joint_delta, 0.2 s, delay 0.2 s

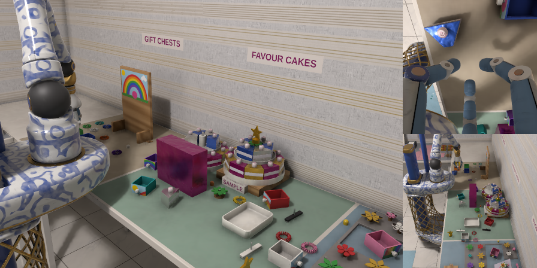R joints -79 27 -24 125 20 32 71, 255 310 894, 1 0 -100, 86 -51 1, 31, tips 0 -24 147, 21 12 147, -20 12 147. Torso joints 557. Base. Camera -321 -969 1391, 67 65 -36, 70 -71 2

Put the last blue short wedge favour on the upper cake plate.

R433533516463514504576501t500500500i500500500m500500500 B500500500
